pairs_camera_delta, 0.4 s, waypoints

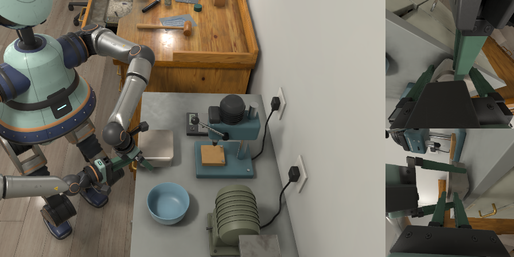R -199 91 1279, 78 -38 50, -11 70 71, 17. L -176 106 1295, 24 39 89, -69 -58 44, 80. Camera 1075, 7 -67 -74

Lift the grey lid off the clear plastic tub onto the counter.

R: position x=+0 y=-1 z=+0 rotation rx=+0.0 ry=+0.1 rz=+0.1 grip=-17 | L: position x=+5 y=-2 z=+2 rotation rx=+0.1 ry=-1.2 rz=-1.4
